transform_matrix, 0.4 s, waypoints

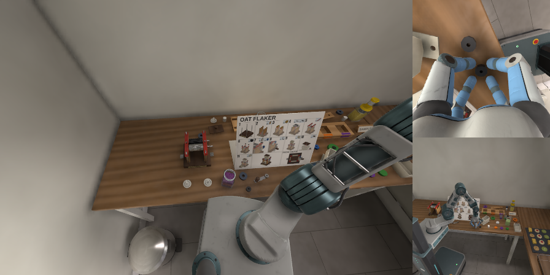R 367 -329 23, -1 0 -100, -50 87 0, 37, tips 0 -28 158, 28 0 158, 0 28 157, -28 0 157. Base. Head 10 55. Camera 11 175 767, 56 10 -82, 17 -98 0
matrix: -0.865 -0.502 -0.005 0.367 -0.502 0.865 0.001 -0.329 0.004 0.003 -1.000 0.023; gripper: 0.037; thumb: 0.000 -0.028 0.158; index: 0.028 0.000 0.158; middle: 0.000 0.028 0.157; ring: -0.028 0.000 0.157
base: 0.000 0.000 0.000
head: 0.175 0.961

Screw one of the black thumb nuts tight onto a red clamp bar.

matrix: -0.862 -0.507 -0.001 0.367 -0.507 0.862 -0.004 -0.330 0.003 -0.003 -1.000 0.019; gripper: 0.035; thumb: 0.000 -0.026 0.158; index: 0.025 0.000 0.158; middle: 0.000 0.025 0.157; ring: -0.025 0.000 0.157
